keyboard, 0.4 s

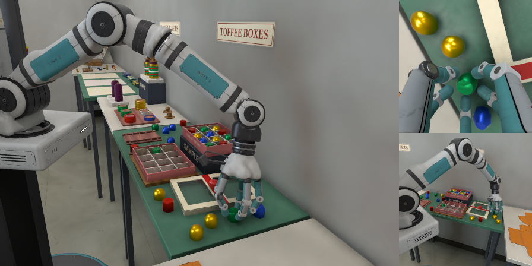R 103 444 638, -11 95 -28, 83 25 50, 41, tips 0 -29 146, 27 -8 146, 17 23 146, -17 23 146, -27 -9 146. Base. Camera 473, 1 34 94, 100 -3 0

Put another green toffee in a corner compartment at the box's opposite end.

> x16 thumb 0 9 0 index -9 3 0 middle -6 -8 0 ring 6 -8 0 little 9 4 0
